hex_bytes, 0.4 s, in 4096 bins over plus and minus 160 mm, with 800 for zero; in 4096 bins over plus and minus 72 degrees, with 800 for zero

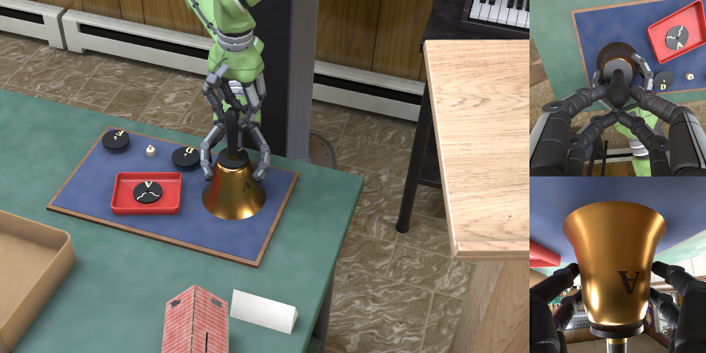R -49 993 1019, -3 58 -82, 100 0 -4, 84, tips 19 -52 147, 18 48 147, -18 42 147, -18 -46 147. L -42 851 1033, 0 100 0, -89 0 46, 23, tips 20 20 146, 18 -19 146, -18 -7 146, -18 7 146. Base. Camera 1065, 1 70 71, 100 -1 0

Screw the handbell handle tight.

80080080080080080024080075A7F18008B28008009007F380070F7F280080080080080080094C7F58EF8058007278048006AE812800953811800800800
